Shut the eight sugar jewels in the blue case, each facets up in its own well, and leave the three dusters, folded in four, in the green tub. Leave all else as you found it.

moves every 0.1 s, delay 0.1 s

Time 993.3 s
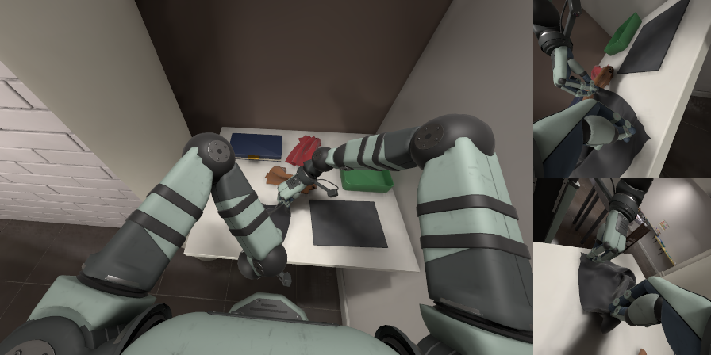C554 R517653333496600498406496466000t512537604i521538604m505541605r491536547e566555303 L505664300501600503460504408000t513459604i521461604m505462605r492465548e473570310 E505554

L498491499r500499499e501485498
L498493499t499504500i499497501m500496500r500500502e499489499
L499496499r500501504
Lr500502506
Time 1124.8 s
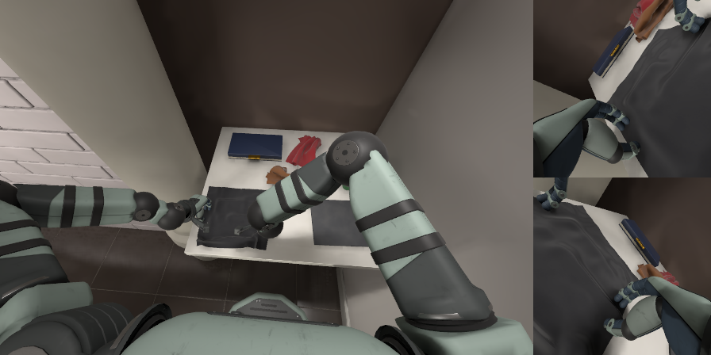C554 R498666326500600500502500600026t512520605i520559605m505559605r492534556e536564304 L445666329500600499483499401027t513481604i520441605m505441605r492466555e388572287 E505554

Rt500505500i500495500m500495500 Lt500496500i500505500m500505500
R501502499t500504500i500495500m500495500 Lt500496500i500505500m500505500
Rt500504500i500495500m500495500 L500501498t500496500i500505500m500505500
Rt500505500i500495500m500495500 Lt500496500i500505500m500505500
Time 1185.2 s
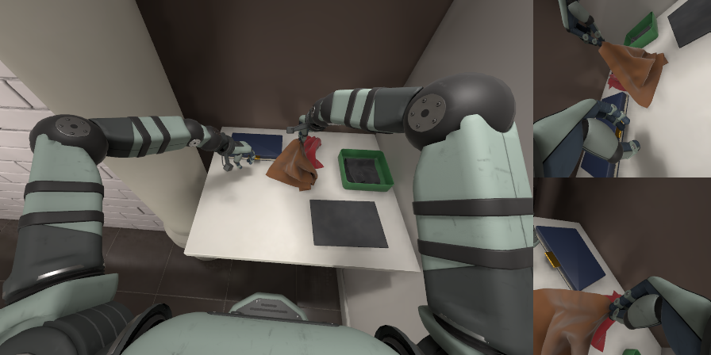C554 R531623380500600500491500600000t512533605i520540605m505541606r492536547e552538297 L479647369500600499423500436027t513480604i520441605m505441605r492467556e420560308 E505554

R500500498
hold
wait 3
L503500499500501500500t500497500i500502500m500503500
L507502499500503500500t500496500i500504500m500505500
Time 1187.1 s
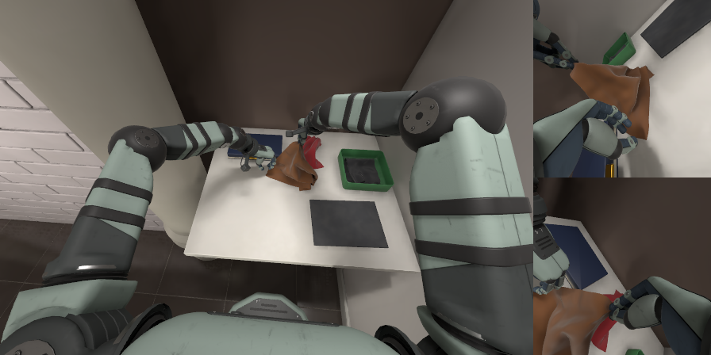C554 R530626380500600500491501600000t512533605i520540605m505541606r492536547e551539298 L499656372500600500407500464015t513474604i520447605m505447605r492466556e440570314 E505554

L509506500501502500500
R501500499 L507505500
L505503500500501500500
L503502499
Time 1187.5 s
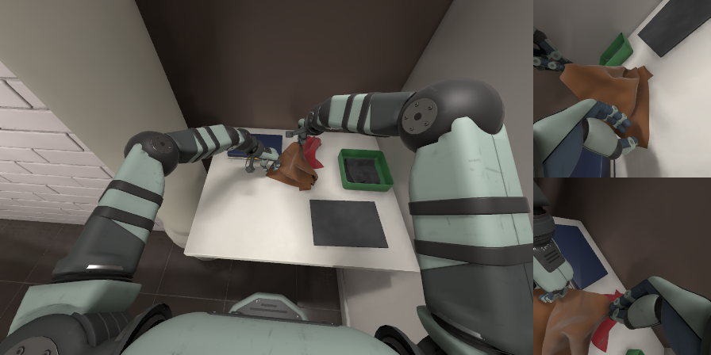C554 R530627380500600500491500600000t512533605i520540605m505541606r492536547e551540298 L503659373500600500406500466015t513475604i520447605m506447605r492466556e445574314 E505554

hold
hold
L500499499
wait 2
L500502499
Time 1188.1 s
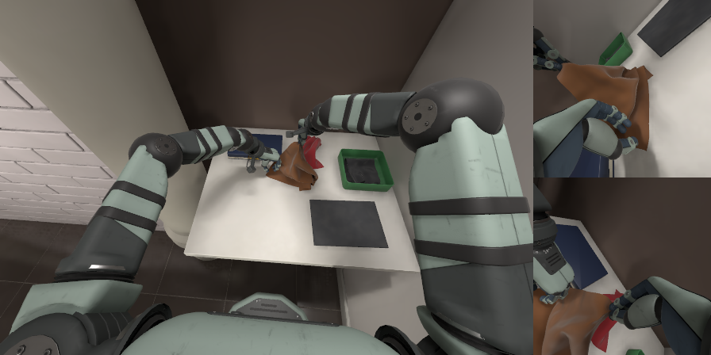C554 R530627380500600500491500600000t512533605i520540605m505541606r492536547e551540298 L503660373500600500406500466015t513475604i520447605m506447605r492466556e446575314 E505554

L500506499
L499508499
L499507499
L499507499
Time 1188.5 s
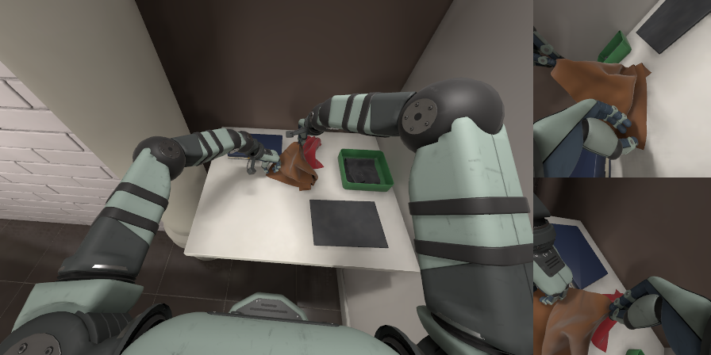C554 R530627380500600500491500600000t512533605i520540605m505541606r492536547e551540298 L503663373500600500406500466015t513475604i520447605m506447605r492466556e447577314 E505554

L500506499
L500504498
hold
hold
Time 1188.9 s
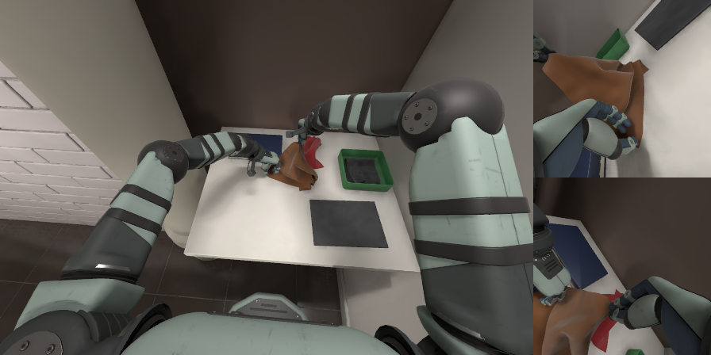C554 R530627380500600500491500600000t512533605i520540605m505541606r492536547e551540298 L503665373500600500406500466015t513475604i520447605m506447605r492466556e448579314 E505554

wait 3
L499498499
hold
hold
L500499498
hold
hold
L500500498
L500501498
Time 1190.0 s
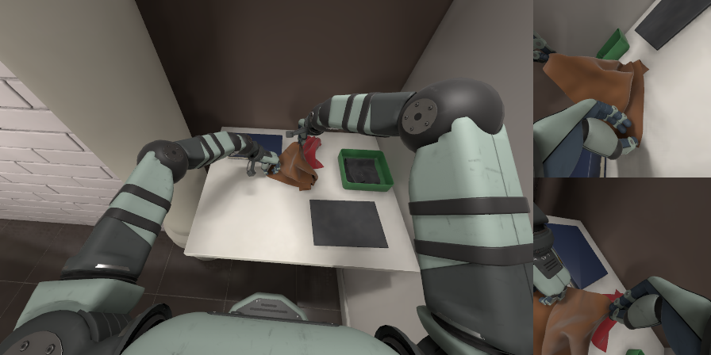C554 R530627380500600500491500600000t512533605i520540605m505541605r492536547e551540298 L503665373500600500406500466015t513475604i520447605m505447605r492466556e448579314 E505554

L500502498
hold
L500501498
L500501498
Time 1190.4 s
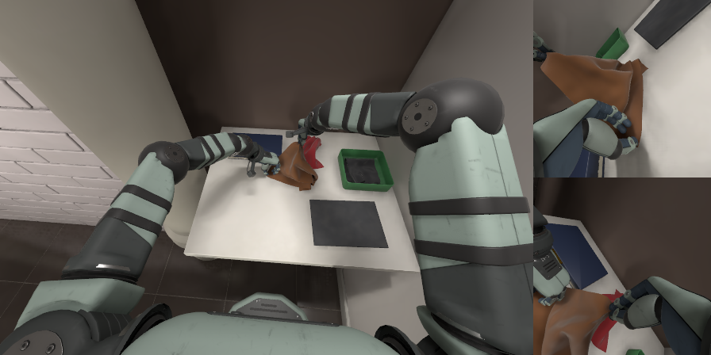C554 R530627380500600500491500600000t512533605i520540605m505541605r492536547e551540298 L503666373500600500406500466015t513475604i520447605m505447605r492466556e448580314 E505554

L500502498
hold
L499501498
Lm500499500
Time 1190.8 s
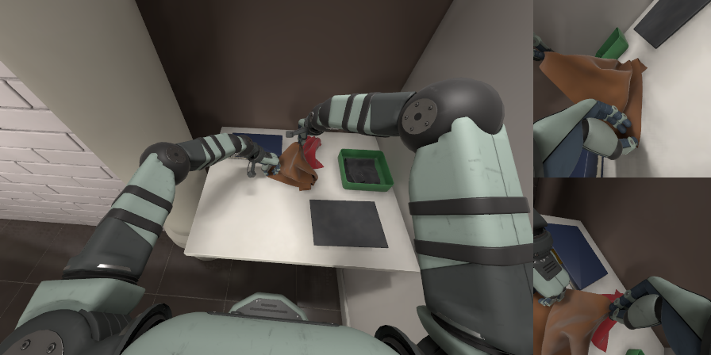C554 R530627380500600500491500600000t512533605i520540605m505541605r492536547e551540298 L503667373500600500406500466015t513475604i520447605m505447605r492466556e448581314 E505554

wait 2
L499501499500500501500
L500501499499500502500
L500502498499500502500t499501501i501499501
L499502498
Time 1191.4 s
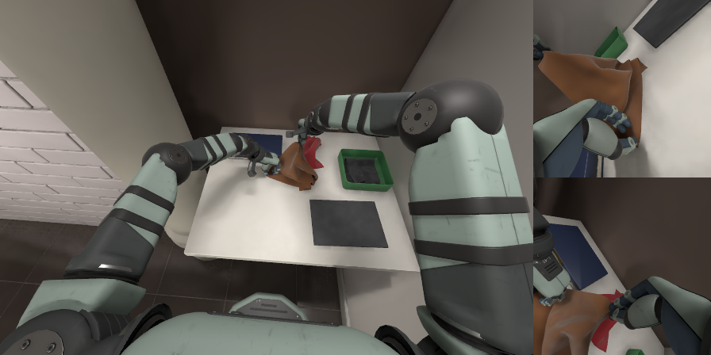C554 R530627381500600500491500600000t512533605i520540605m505541605r492536547e551540298 L503667374498600499406498467015t513475604i520447605m505446605r492466556e449581314 E505554

L499502498500500501500
hold
hold
Lt500500499i500497500
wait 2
Li500497501
Lt500497500i500501500m500503500
Lt500496500i500503500m500504500
Lm500504500
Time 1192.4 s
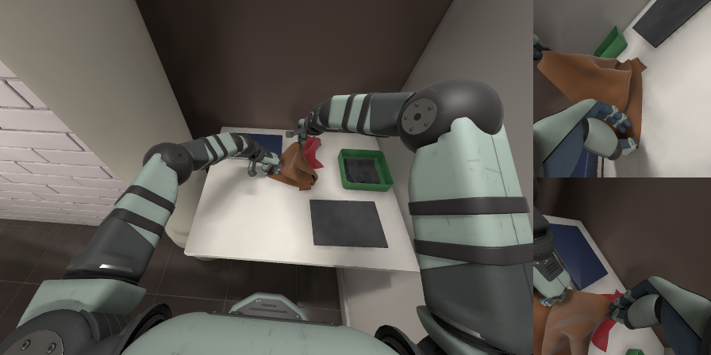C554 R530627381500600500491500600000t512533605i520540605m505541605r492536547e551540298 L503667374498600499406498467015t512475604i520447605m505447605r492466556e450581314 E505554

Lt500496500i500503500m500504500
Li500503501m500504501
Lt500497501i500503501m500504501
Lt500496500i500504500m500505500
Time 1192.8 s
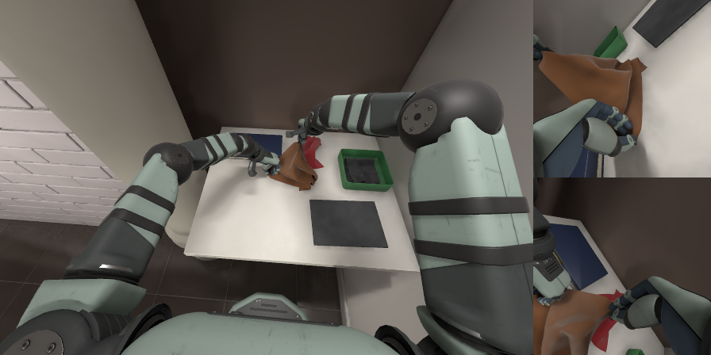C554 R530627381500600500491500600000t512533605i520540605m505541605r492536547e551540298 L503667374498600499406498467006t513470604i520451605m505452605r492466556e450581314 E505554

L498502497t500495500i500505500m500506500
Lt500494500i500505500m500505500
Lt500495500i500505500m500505500
Lt500493499i500505498m500501499
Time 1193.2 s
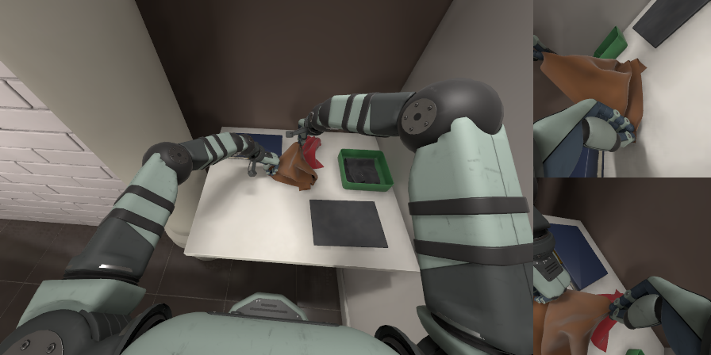C554 R530627381500600500491500600000t512533605i520540605m505541605r492536547e551540298 L503667373498600499406498467000t513467605i520457606m506458606r492466556e449580314 E505554

L498502498t500490497i499504499m499505498
Lt502478491i497507497m498510494r500500498
Lt504468483i496511494m498516490
Lt505468481i495515492m497515490r500500497
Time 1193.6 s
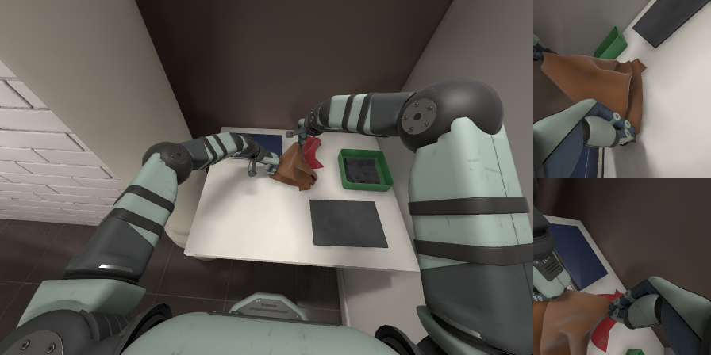C554 R530627381500600500491500600000t512533605i520540605m505541605r492536547e551540298 L503667374497600499406497467000t512463605i520460605m506460605r491466555e449580314 E505554

Lt505470482m497514491
Lt505471483i496513493r500500498
Lr500500498
Lr500500498
Lr500500498
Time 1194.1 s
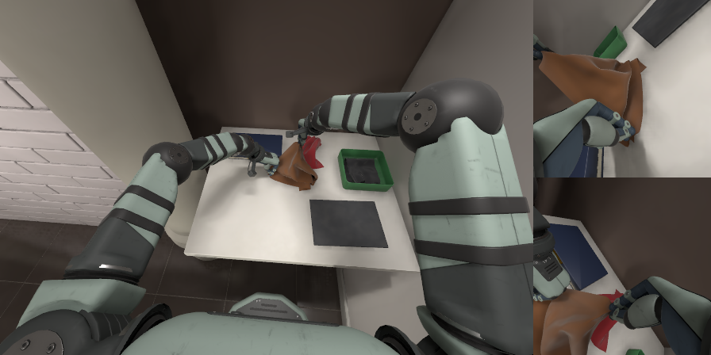C554 R530627381500600500491500600000t512533605i520540605m505541605r492536547e551540298 L503667373497600499406497467000t512459603i519462604m505461605r492466551e449581314 E505554

Lr500500498
Lr500499498
Lr500499498
L499499498
R500499498 L498498497r500499499
R500498498 L498495497500501499500r500499499
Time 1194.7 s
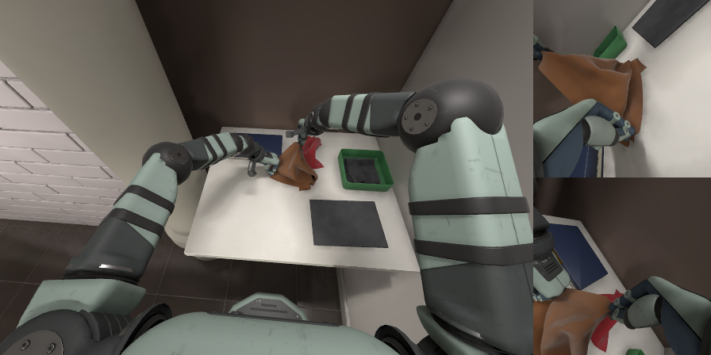C554 R530627381500600500491500600000t512533605i520540605m505541605r492536547e551540298 L503667373497600499406497467000t512459603i519462604m505461605r492465548e449580314 E505554

L497492497r500499499
R501497498500499500500 L496490496501501499500
R501497498 L496490495501502499500
R501497498501499500500 L496489496500502499500
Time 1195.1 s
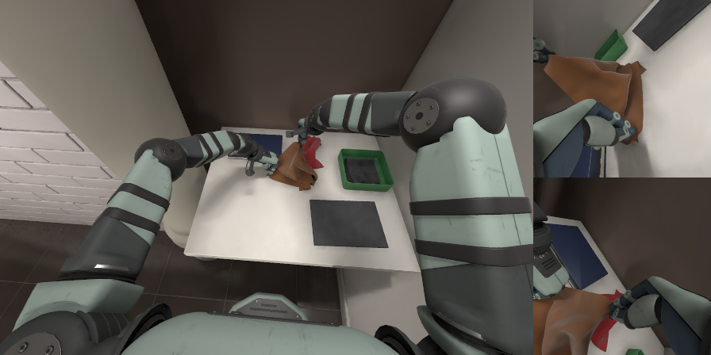C554 R531626380500600499491501600000t512533605i520540605m505541605r492536547e552539298 L502664372498600500405498468000t512459603i519462604m505461605r491464547e446577314 E505554

R501497498 L496489496500502499500
R501496498 L495487495500502500500t501500500i500498501m500499500r500500501
R500494497500499500500 L493485495500502500500t499502500i501497501m499498500r500501503
R499493495 L492482495500503499500t499503500i501498501m499498501r500501505
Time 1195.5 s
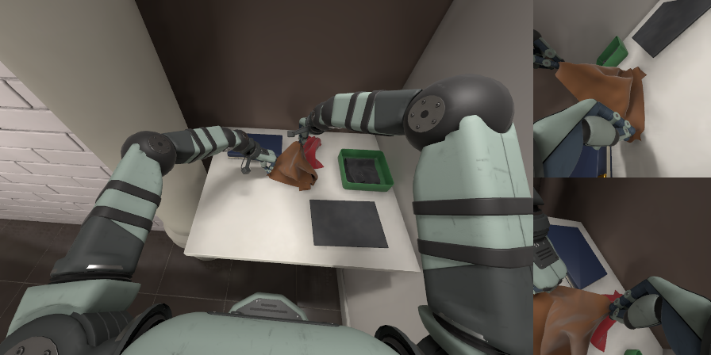C554 R531625380500600500490500599000t512533605i520540605m505541605r492536547e552538297 L500659371499600500404499471000t513459604i520460605m505460605r491464547e443573314 E505554

R498492493500499500500 L491480494500504499500i501500500m499498501r500501505
R498491492500499500500 L489476494500504500500t500501499r500501504
R498490491500498500500 L488475494500504501500t500500499m500499500
R497489490 L488474495500505500500t500499499i500501500m499500500r500501500
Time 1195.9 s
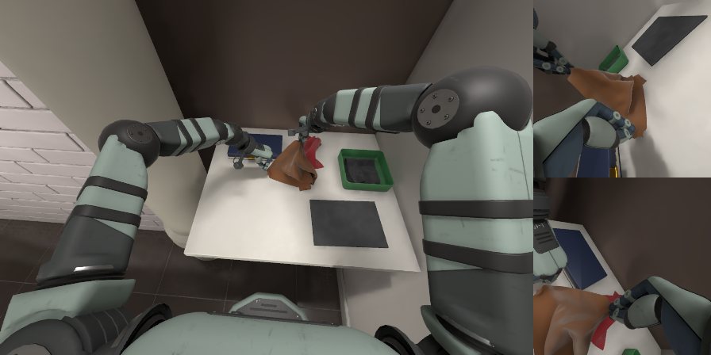C554 R530622378500600500488500599000t512533605i520540605m505541605r492536547e553535295 L496651369500600500403500476000t512461603i521458605m504459605r492466553e438565313 E505554

R497489490500499500500 L488474495500505500500m499500500r500500499
R498489491500499500500 L488474495500505500500r500499498
R498489490 L488475495499504500500
R498489490500499500500 L489475495499504500500m501500500
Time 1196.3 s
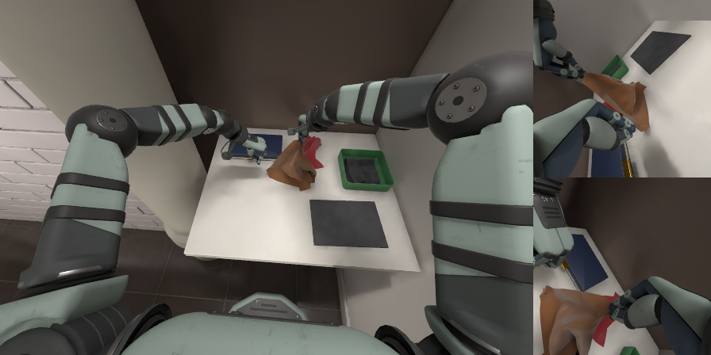C554 R529618374500600500486500599000t512533605i520540605m505541605r492536547e553531292 L490640368500600501401500483000t512461603i521459605m503459605r492466552e433557311 E505554

R498490490 L489474495500505500500r500500499
R497489490500499500500 L489474495500505500500
R496489490500499500500 L489476495500504501500
R495490489500499500500 L488476494500504501500
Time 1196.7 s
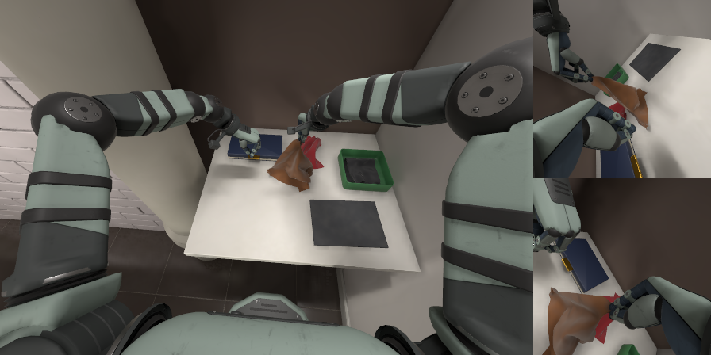C554 R528613370501600500485500599000t512533605i520540605m505541605r492536547e553526289 L485629366501600500401500490000t512461603i521459605m504459605r492465551e429550308 E505554

R494490488 L489476494500504500500
R493489488 L490477493500504500500
R492489489 L490478492500504500500
R491489489 L489478492500504500500i500499500
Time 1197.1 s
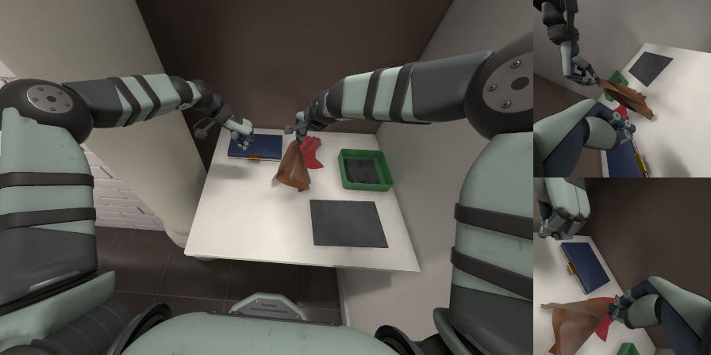C554 R525609366501600500484500599000t512533605i520540605m505541605r492536547e553522285 L480619364500600500400500496000t512461603i521459605m504459605r492465551e426543305 E505554

R491489488 L489478493500503500500m499499500e493493494
R492489488 L490478493500503500500t500500499e493494494
R492490489 L491479493500504500500
R493491490 L492481494500503500500i501498501
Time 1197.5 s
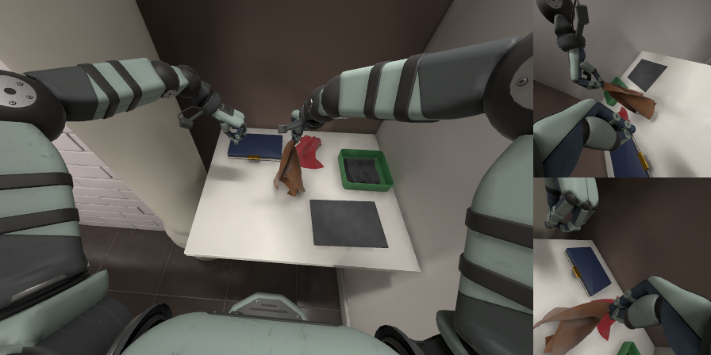C554 R521604361500600500484500599000t512533605i520540605m505541605r492536547e551518281 L475609362500600500400500501000t512461603i521460605m503459605r492465551e422539301 E505554

R495493491 L493484495500502500500
R497494494 L495489495500502501500
R498496496 L497492496m500500501
hold
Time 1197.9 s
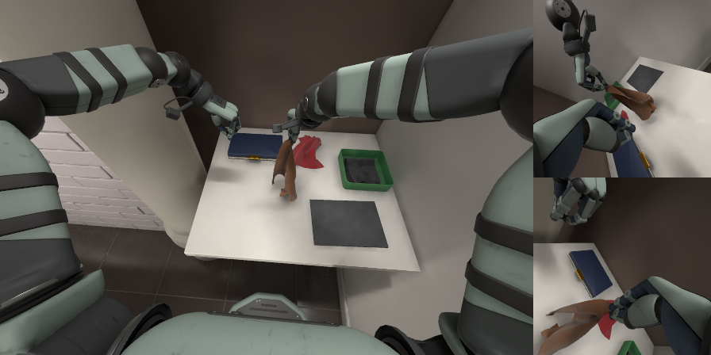C554 R518601358501600500484500599000t512533605i520540605m505541605r492536547e550516279 L472602360500600500400500505000t512461602i522458605m503459605r492465551e421535298 E505554

R500499498
hold
Li500501500m501500500
Lt500499500
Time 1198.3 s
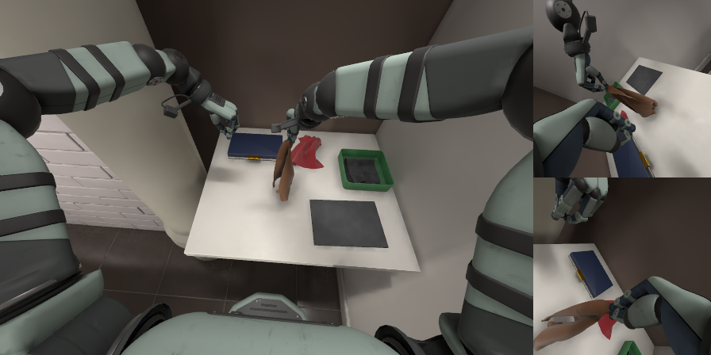C554 R518601358500600500484500599000t512534605i520540605m505541605r492536547e549516278 L472602360500600500400500505000t512461602i522458606m503459606r492465551e420535298 E505554

hold
hold
L502499498
hold
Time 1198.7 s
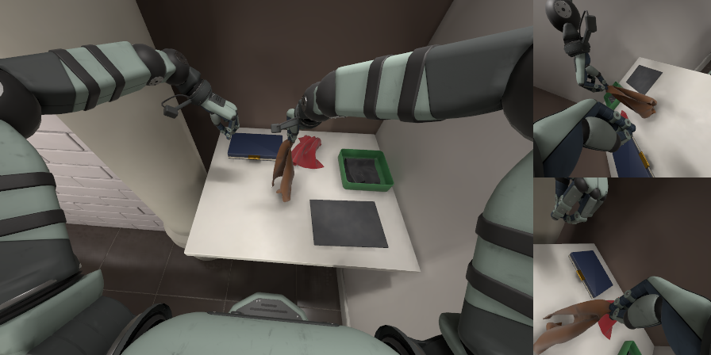C554 R518601358501600500484500599000t512534605i520540605m505541605r492536547e550516278 L472602360500600500400500505000t513461602i522458605m504459606r492465551e420535298 E505554

hold
Li499501500
hold
hold
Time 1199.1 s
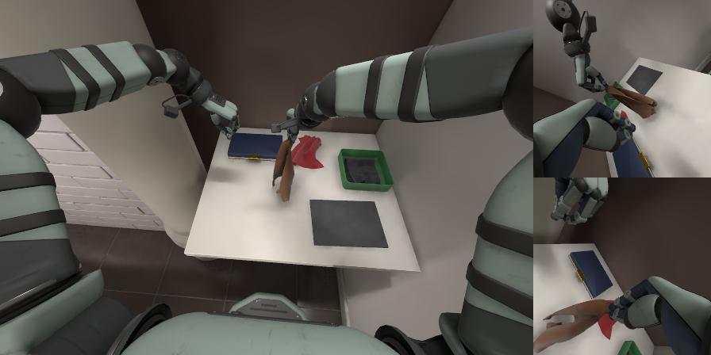C554 R518601358500600500484500599000t512534605i520540605m505541605r492536547e550516278 L472602360500600500400500505000t513461602i522458605m504458606r492465551e421535298 E505554

hold
hold
hold
hold
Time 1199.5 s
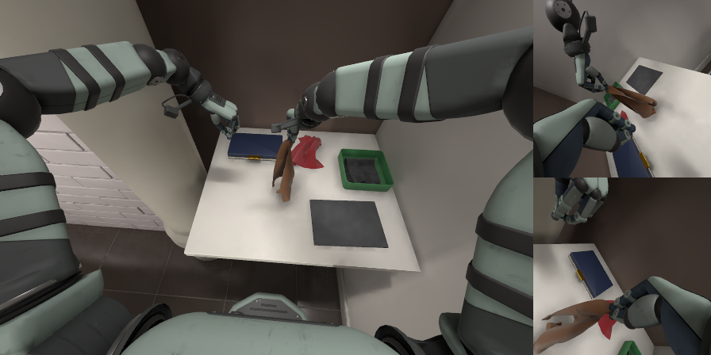C554 R518601358500600500484500599000t512534605i520540605m505541605r492536547e550516278 L472602360500600500400500505000t513461602i521459605m504458606r492465551e421535298 E505554

hold
hold
L502503497501501500500t500501500i501500500
L503506494503501499500t499508501i502493502m500493501r500501502
L505510491506500499500t499516501i501486501m500486501r500501504
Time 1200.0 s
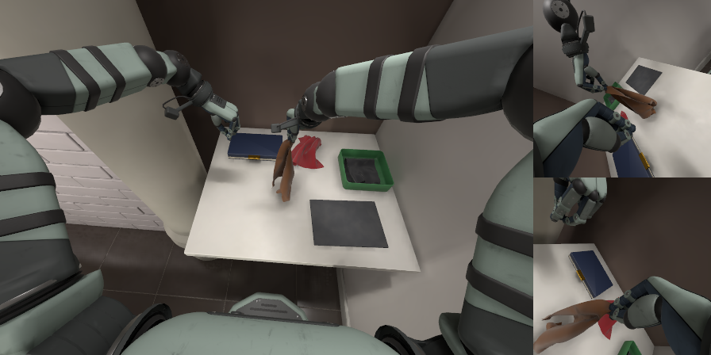C554 R518601358500600500484500599000t512534605i520540605m505541605r492536547e550516278 L472603359500600501400500506000t513462602i522458605m504458606r492465551e420535298 E505554

L506513489508500499500t499519501i499488500m499481502r500501504
L507517486509501500500t500513501i498491499m501489500
L508520485510501500500i499493500m501495499
L509522484511501499500i499495500
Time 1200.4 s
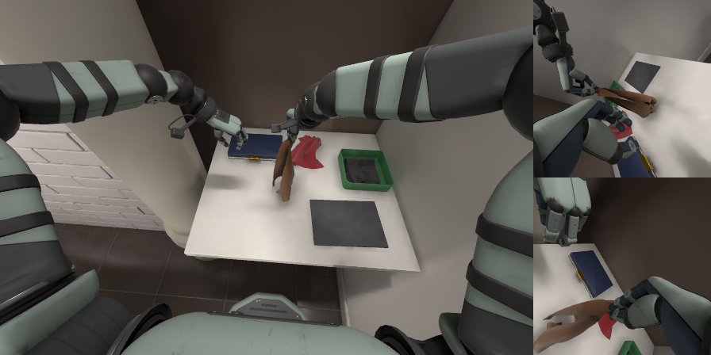C554 R518601358501600500484500599000t512534605i520540605m505541605r492536547e550516278 L475609355501599513400500507024t512480604i521445606m504441607r492467555e417534295 E505554

L510522484512501499500t501500500
R501499499 L511521485512501499500
L512520485512501499500t501499500i499500499m501501499
L514520486513501499500e496509504
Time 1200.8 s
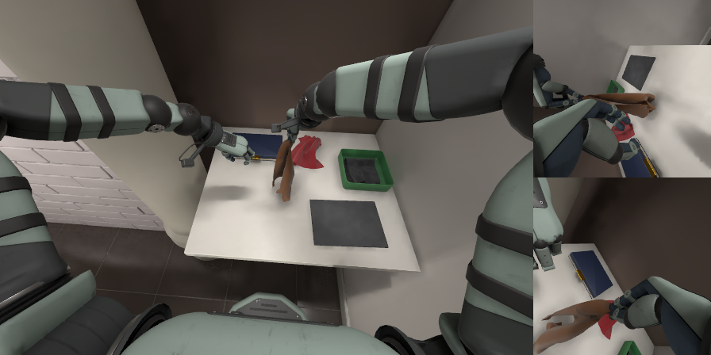C554 R518601358501600500484500599000t512534605i520540605m505541605r492536547e550516278 L479619349503595531400500509027t512481604i520441606m505441606r492467555e413535294 E505554

L516520486513501499500t500499501
L517519487514500498500
L519519488514500498500
L520519489514500499500
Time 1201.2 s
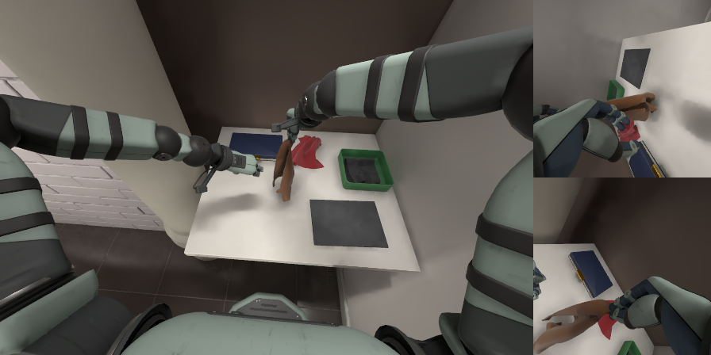C554 R518601358500600500484500599000t512534605i520540605m505541605r492536547e550516278 L486628344505587550400500509026t513480605i520442605m506442605r492467555e412538296 E505554

L520518489514500499500
L518517491513500499500
L516515493512500499500
L516513495510500499500
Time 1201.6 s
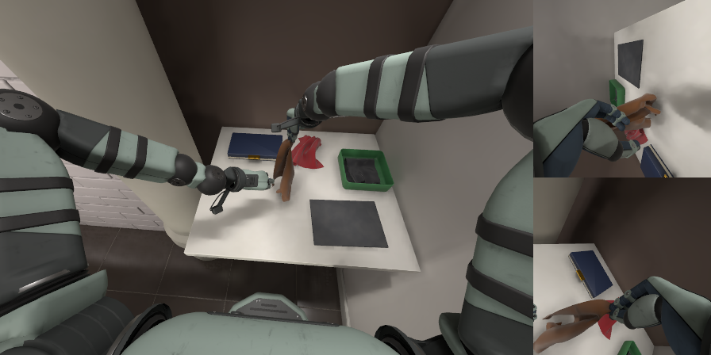C554 R518601358500600500484500599000t512534605i520540605m505541605r492536547e549516278 L494635341506575566400500509025t513480605i520442605m506442605r492467555e417546302 E505554

L514512497508500499500
L513509500506500499500
L512507502505500499500
L510506502
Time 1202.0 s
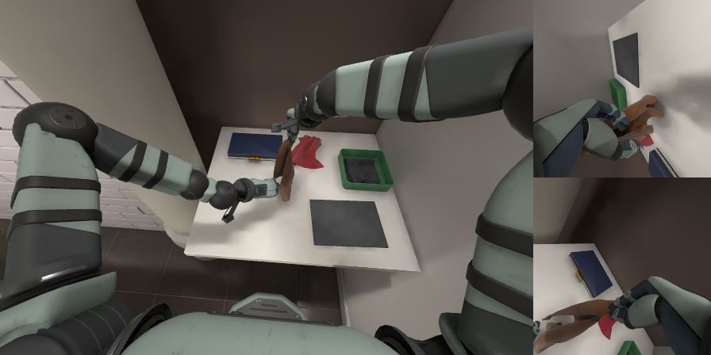C554 R518601358500600500484500599000t512534605i520540605m505541605r492536547e550516278 L500640341507567574400500509025t513480605i520442605m506442605r492467555e422554307 E505554

L508505501503500500500
L506503501
L504502500
L502501500501500500500
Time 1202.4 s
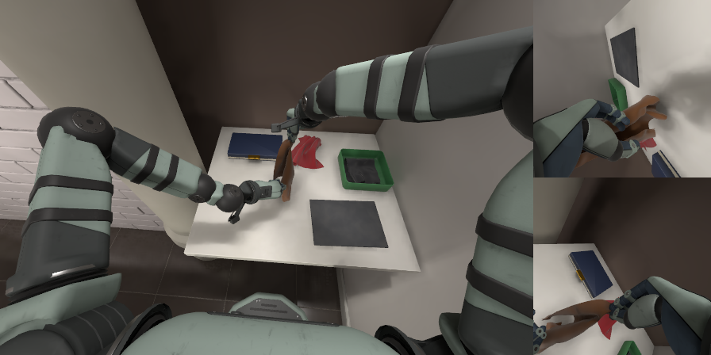C554 R518601358500600500484500599000t512534605i520540605m505541605r492536547e549516278 L503642342507565576400500509025t513480605i520442605m506442605r492467555e425557310 E505554

hold
hold
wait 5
L500501500
L500503502
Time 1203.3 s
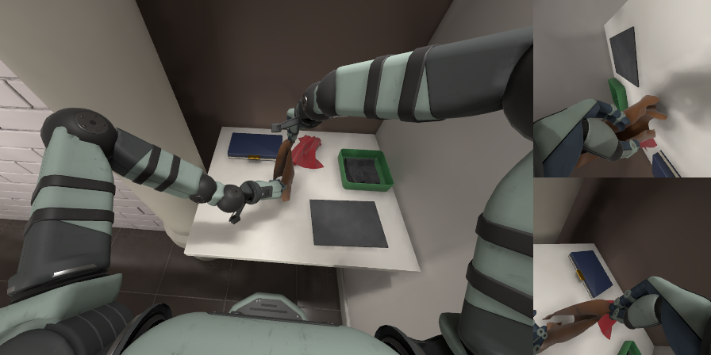C554 R518601358500600500484500599000t512534605i520540605m505541605r492536547e549516278 L503642342507564576400500509025t513480605i520442605m506442605r492467555e426558310 E505554

L500505504
L500506504
L500506505e500508502
L501506505e500508502
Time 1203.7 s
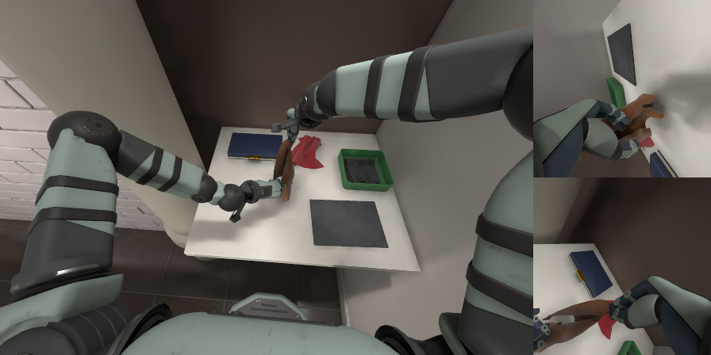C554 R518601358500600500484500599000t512534605i520540605m505541605r492536547e549516278 L503645344507564576400500509025t513480605i520442605m506442605r492467555e426560310 E505554

L500507505
L501507504
L501505504
L500503502
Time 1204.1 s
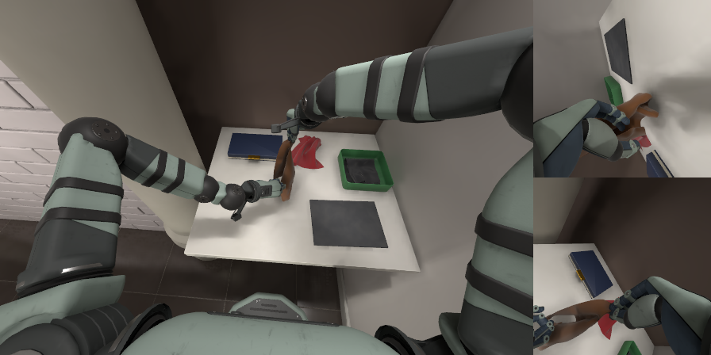C554 R518601358500600500484500599000t512534605i520540605m505541605r492536547e549516278 L503649347507564576400500509025t513480605i520442605m506442605r492467555e427563311 E505554

L500501501
hold
hold
hold
